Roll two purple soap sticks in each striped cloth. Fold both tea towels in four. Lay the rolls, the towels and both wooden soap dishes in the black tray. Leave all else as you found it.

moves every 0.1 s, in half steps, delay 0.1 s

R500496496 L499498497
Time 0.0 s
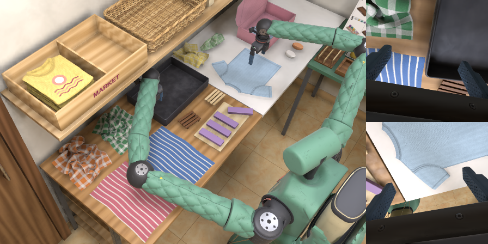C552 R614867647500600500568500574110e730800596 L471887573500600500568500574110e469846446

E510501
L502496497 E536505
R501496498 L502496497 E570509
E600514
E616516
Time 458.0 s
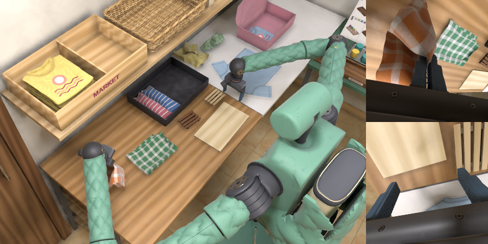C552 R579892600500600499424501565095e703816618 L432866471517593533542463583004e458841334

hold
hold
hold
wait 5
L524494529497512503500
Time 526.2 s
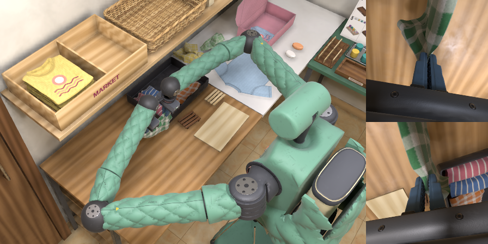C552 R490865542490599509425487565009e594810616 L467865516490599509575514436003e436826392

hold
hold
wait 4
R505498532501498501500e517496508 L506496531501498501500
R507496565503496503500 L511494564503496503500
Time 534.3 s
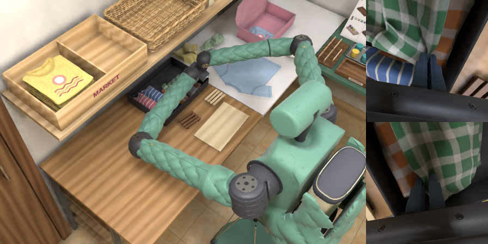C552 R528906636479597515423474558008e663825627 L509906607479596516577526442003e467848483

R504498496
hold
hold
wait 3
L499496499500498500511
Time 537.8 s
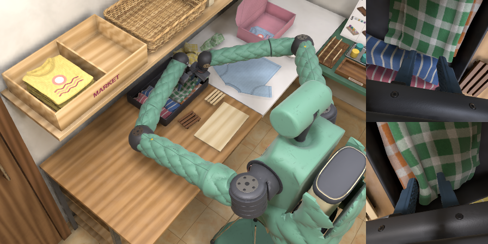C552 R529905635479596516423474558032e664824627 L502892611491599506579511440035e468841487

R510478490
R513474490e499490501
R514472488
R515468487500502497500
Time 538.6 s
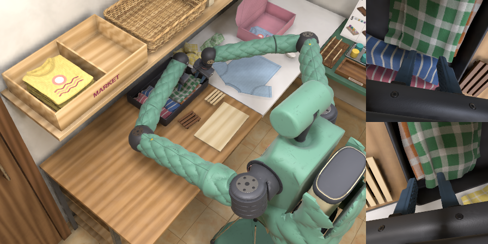C552 R535895631482597514423477559032e669819627 L502892611491599506579511440035e468841487

R507488493
hold
hold
hold
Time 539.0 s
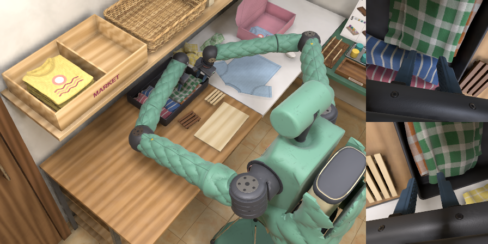C552 R536892630483598513422479559032e671818627 L502892611491599506579511440035e468841487

R500496497
R513496487499500496513 L511496474499502499513
R534498471493502490500 L527496435496506496500
R548500460489504486527 L537498405496508493526e471520452
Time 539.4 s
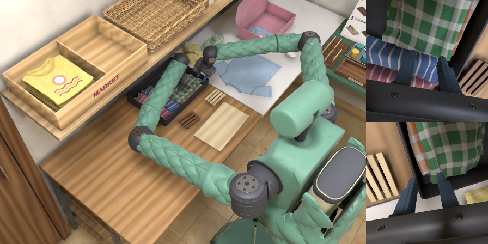C552 R538893629485598512422481560033e671818627 L503892608492600505579510439035e467841486

R552502458487506485500 L540500399494508492500e471520449
R548504460488506483514 L537502408494508492539
R542508465488506483500 L534504422493510493500
R535510470490504487508 L533506432493508493509
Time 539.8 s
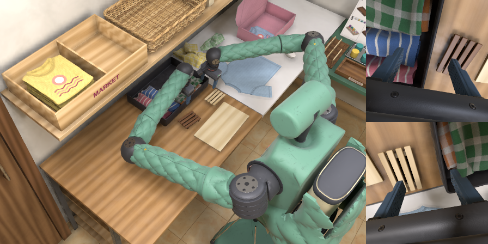C552 R548894621496600504423494564074e675818626 L511893589497600503576504435074e460844474

R532512473493502493500e501504499 L530512440496506496500
R527516476497502497508e504506499 L529518447497506497508
R522520477e504508499 L523524453499506499500
R520528480500502500508 L522534457500506500508
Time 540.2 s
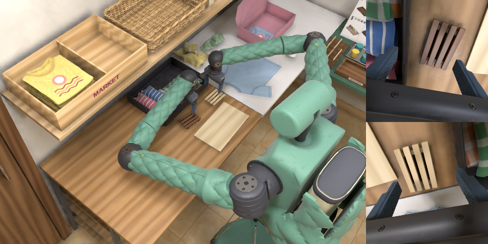C552 R554897617500600500424500566090e677818626 L517896578500600500572500431091e457848468

R515530484 L518538467500504500500
R511526489 L514532477500504500500
L508516489
hold
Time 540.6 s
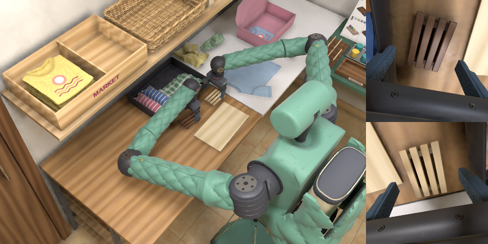C552 R557903614500600500425500566098e680820625 L520903572500600500570501429099e457853463

R500496497
hold
R503506500500500500492 L500506497500500500493
R506520506 L503522497499502499500
R509532508501498499485 L506534497499504499489
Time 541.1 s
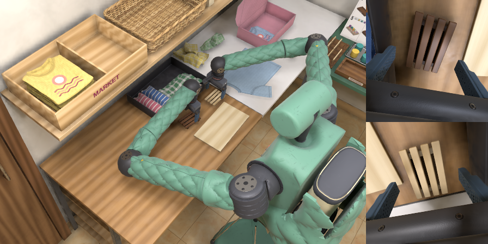C552 R557905614500600500425500566096e680821625 L521904572500600500570500428091e457853463

R506532506 L504532499501504499500
R503530500500498500500 L501528499
R503526497 L500524497500502500500
R501522499 L501522496
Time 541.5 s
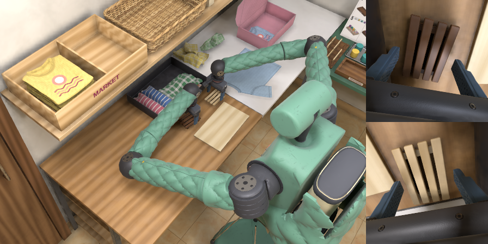C552 R558912616501600500424501565083e680823625 L521912573501600500568500427086e458857463

R501518499 L501520499
R500512497 L500514497
R500504497
L500498497
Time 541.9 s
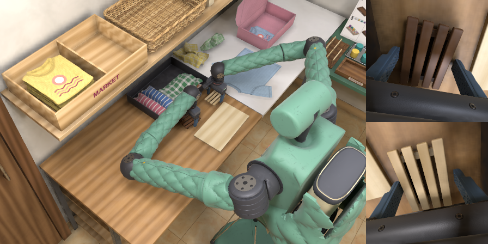C552 R558915616501600500424501565083e679825625 L521915573500600500568499426086e459859463

hold
hold
R500496497501500501495 L500496497500500500495
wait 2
L500498497500500500495
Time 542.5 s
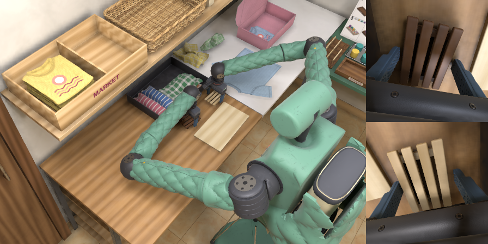C552 R558915616500600500424500565081e680825624 L521915572500600499568499426081e459859462

R501498499500500500495
L500498497501500499495
R500496497500500500495
R500496497 L500496497500500500495
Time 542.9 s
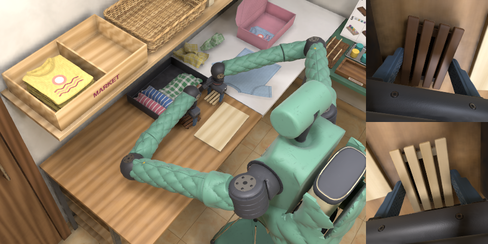C552 R558916616500600500424500565073e680825624 L521916572501600500568499426072e459859462

R500496497
hold
R500496497500500500495
hold
hold
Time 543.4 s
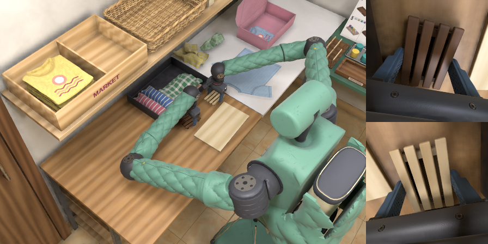C552 R558916616500600500424500565071e680825624 L521915572501600499568499426071e459859462

hold
R500478497 L500480497501498501500
R500462497501498499500e490486504 L500462497e497482511
R500450497 L500450500e496476513
R496448499 L499448499501498501500e496478513
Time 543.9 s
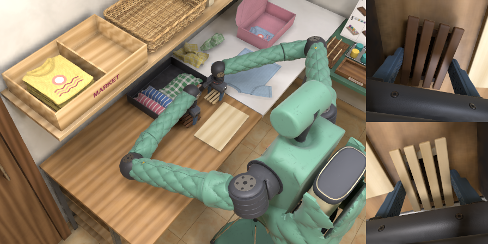C552 R558912616500600500424500565071e680824625 L521912572500600500569500427071e458857463

R489440503 L493444502500496500500e497480511
R480436506499498499500 L485438504500494500500e494474511
R468434516 L476434510500492500500
R459446519500498500500 L472446512500492500500
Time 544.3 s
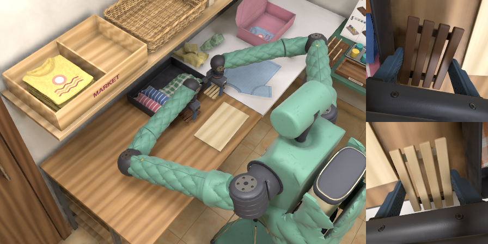C552 R556901617501600500423500564071e679819625 L520901573500600500570500429071e457852464

R452460526 L473460516500492500500
R449480529500498500500 L478478517500494500500
R444492535e435500509 L482490519500496500500
R440496539501498501500 L482492519
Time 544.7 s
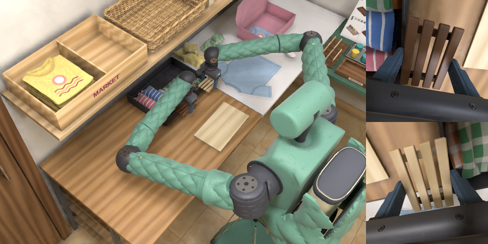C552 R547893622501600500422501563071e671818627 L514893577500600500574500433071e456847465

R433494543 L483492520501496501500
R427498546 L483494520
R424496549 L485494521
R423496551501498501500e408510500 L486494523501498499500
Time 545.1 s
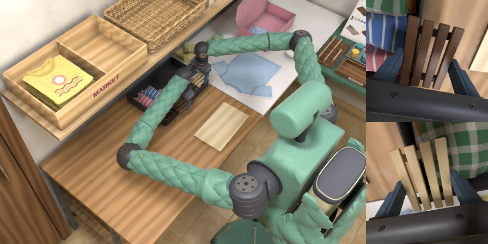C552 R533893631501600500422501562071e658818628 L511893581499600500576501434071e456846467

R424496552e405508497 L485494524501496499500
R426496550e408508494 L485496524500496500500
R431496548e407510493 L483496523
R437496545503498500500 L482496521501498501500
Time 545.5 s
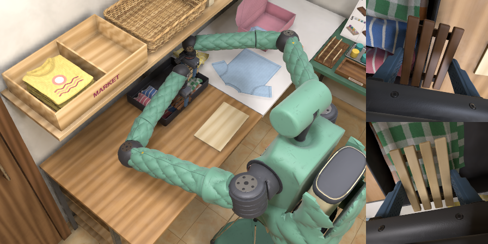C552 R517893642500600500421501561071e642819628 L507892587500600500577500436071e458845470

R443496542 L481494523501496501500
R450496535 L478494523
R459500530 L476496522500498500500
R466504526500500500500 L472496523
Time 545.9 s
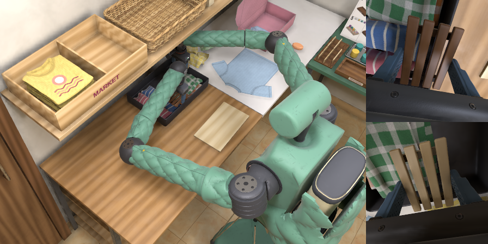C552 R505894651501600500421501561071e629819626 L503892592499600500578501437071e459844473

R471512522 L469496523500498500500
R473520519 L466496523501496501500
R479528516e449520484 L465498522
R482526513 L468496522
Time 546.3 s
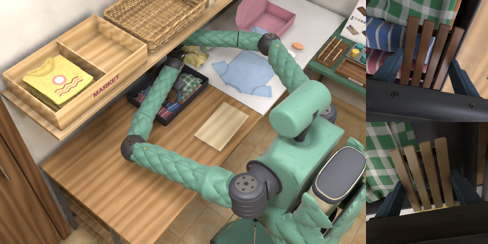C552 R499897657501600500420501561071e620822624 L497892597500600500579500439071e461843476

R490514507 L479496513500498500500
R497502500
hold
hold
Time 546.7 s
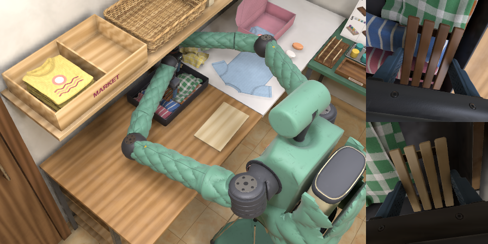C552 R496901659501600500421501561071e617823623 L492892601499600500580500440071e461842477

hold
hold
R496508504
R493518507501498501500 L500496497
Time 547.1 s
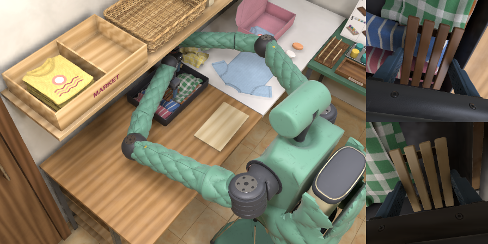C552 R496901659501600500420501561071e617823623 L492892601499600500580501440071e461842477

R493524507
R497522503501500501500
R500522500
R501522499
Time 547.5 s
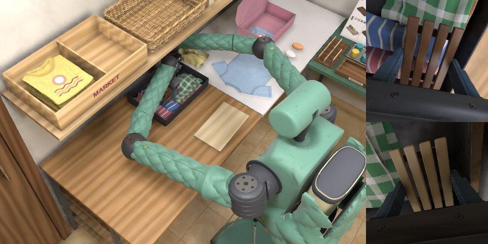C552 R495906661500600500420500560071e615826622 L492892601499600500580501440071e461842477

R501522499
R500520497
R501512496
hold
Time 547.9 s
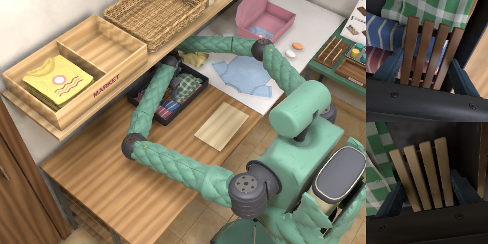C552 R495911661500600500420500560071e614828622 L492892601499600500580501440071e461842477

hold
R500496497
hold
R500498497
R500500497
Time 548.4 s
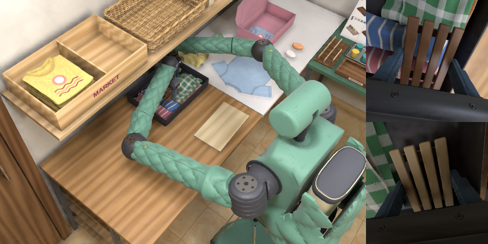C552 R495912661500600500420500560071e614829621 L492892600499600500580501440071e461842477

R500502497
R500502497
R500500497
R501500496
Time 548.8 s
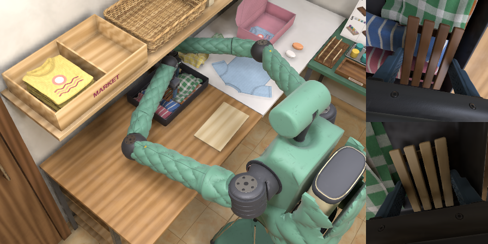C552 R495913661500600500420500560071e614830621 L492892601499600500580501440071e461842477

R501500496
R500502497
R500502497
R500504497e472508489
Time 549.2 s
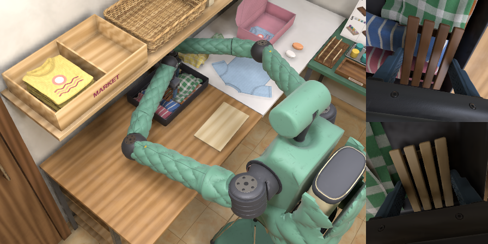C552 R495914661500600500420500560071e614830621 L492892601499600500580501440071e461842477

R501496496e476512490
hold
hold
hold
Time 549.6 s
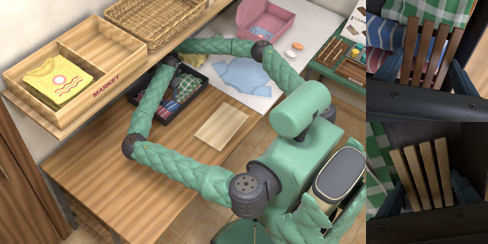C552 R495914661500600500420500560071e614830621 L492892601499600500580501440071e461842477

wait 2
R501496499500500500510
R501496499500500500509
R500496497
hold
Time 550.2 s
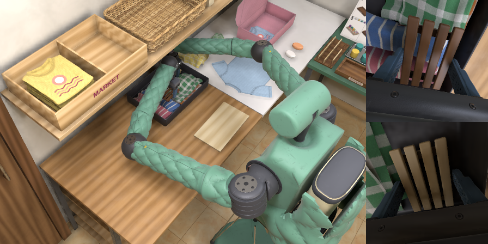C552 R495914661500600500420500560080e614830621 L492892601499600500580501440071e461842477

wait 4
R500484497
R500472497
R500460497
R501458499
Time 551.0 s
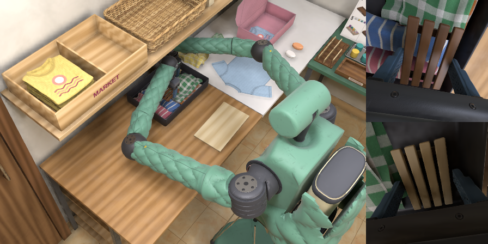C552 R495912661500600500420500560080e614829621 L492892601499600500580501440071e461842477

R503452497
R504448496
R507440493
R507438490e489480500
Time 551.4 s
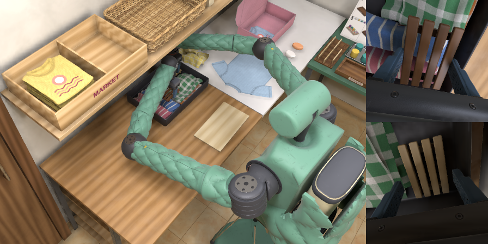C552 R495904661500600500420500560080e616826623 L492892601499600500580501440071e461842477

R504458493
R501482496
hold
hold
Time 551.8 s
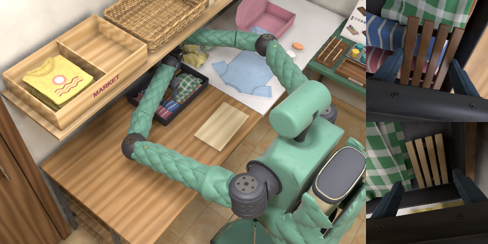C552 R496896660500600500420500560080e618822624 L492892600499600500580501440071e461842477

R538484490
R575472481500502500500 L500496500
R599464479 L500494506
R594466472e577490513 L497494511
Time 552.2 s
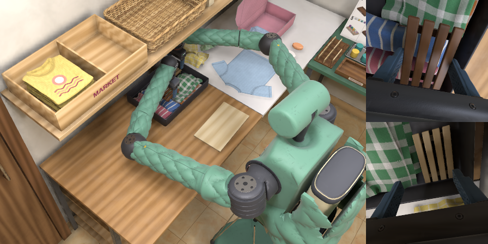C552 R503894659500600500421500561080e626821626 L492893601499600500580501440071e461842478

R590470468499502499500e575488509 L493496513
R586472464e572492506 L489498514
R581478459499502499500e569496503 L490498519
R583478455 L489498523
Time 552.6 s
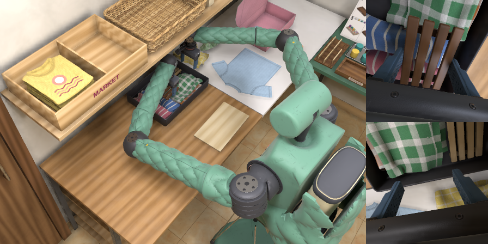C552 R522888653500600500421500562080e646817628 L491892604499600500580501440071e463842480

R583480449499502499500 L491498533
R583480447 L486498543501500499500
R580482444500502500500 L484498554
R580484441500504500500e566496492 L477500561
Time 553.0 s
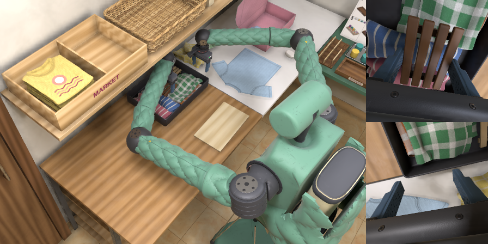C552 R538884644500600500422500563080e664816628 L489893611500600500580500440071e467841485

R580486438e569494489 L477502567
R577486438497502500500e565496488 L477502564
R574488438e561498486 L480502555
R573490437499502499500 L482506547
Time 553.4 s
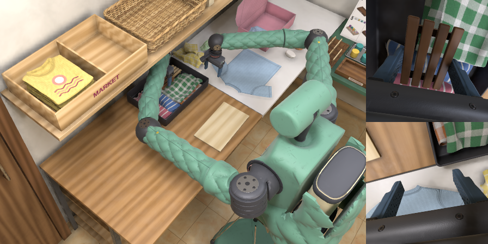C552 R554882632500600500423499564080e681814625 L484893624501600500580499440071e476837497

R568488435 L482508538
R566490436499504499500 L485512530
R563492438 L488518524
R561492440500504500500 L489524520
